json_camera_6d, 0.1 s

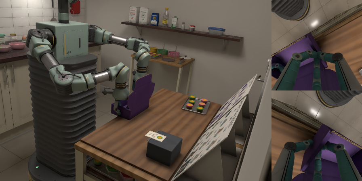R -80 115 1311, -2 89 45, 54 -37 76, 10, tips 0 -19 144, 6 8 139, -6 8 139. L 24 28 1448, -7 93 35, 53 -26 81, 0, tips 0 7 143, 5 -2 140, -5 -2 140. Base. Camera 1454, 8 -93 -37
{"right": {"position": [-0.080, 0.115, 1.311], "rotation": [-0.840, -0.256, 0.479, 0.543, -0.367, 0.755], "gripper": 0.010, "thumb": [0.000, -0.019, 0.144], "index": [0.006, 0.008, 0.139], "middle": [-0.006, 0.008, 0.139]}, "left": {"position": [0.024, 0.028, 1.448], "rotation": [-0.845, -0.239, 0.478, 0.530, -0.264, 0.806], "gripper": 0.000, "thumb": [0.000, 0.007, 0.143], "index": [0.005, -0.002, 0.140], "middle": [-0.005, -0.002, 0.140]}, "base": [0.000, 0.000, 0.000]}

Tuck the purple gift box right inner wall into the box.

{"right": {"position": [-0.081, 0.119, 1.308], "rotation": [-0.839, -0.257, 0.479, 0.543, -0.367, 0.755], "gripper": 0.000, "thumb": [0.000, 0.005, 0.130], "index": [-0.012, -0.007, 0.125], "middle": [0.012, -0.007, 0.125]}, "left": {"position": [0.021, 0.048, 1.459], "rotation": [-0.844, -0.258, 0.470, 0.530, -0.266, 0.806], "gripper": 0.021, "thumb": [0.000, -0.014, 0.129], "index": [-0.019, 0.010, 0.121], "middle": [0.019, 0.011, 0.122]}, "base": [0.000, 0.000, 0.000]}
